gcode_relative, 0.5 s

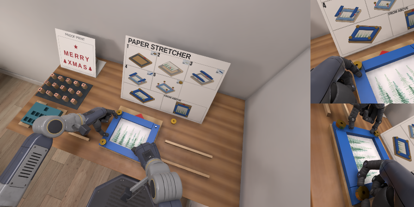R 334 -55 833, 0 1 -100, 70 71 0, 5, tips 6 33 107, 28 60 107, 6 44 69, -10 42 62, -21 41 56. L 413 128 846, -1 -42 -91, -100 3 0, 47, tips 17 -4 123, 15 -89 124, 7 -43 74, -10 -40 66, -21 -39 59. Base. Camera 261 -104 1470, 45 12 -88, 33 -94 4

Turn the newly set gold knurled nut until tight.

T1 G91 G1 X0.0 Y0.0 Z0.0 A0.0 B0.0 C0.0 S0.0
T1 M100 (thumb) 6.2 -1.3 -1.1
T1 M100 (index) -6.3 2.4 0.3
T2 G91 G1 X0.0 Y0.0 Z0.0 A0.0 B0.0 C0.0 S49.8
T2 M100 (thumb) 1.5 -1.9 -0.3
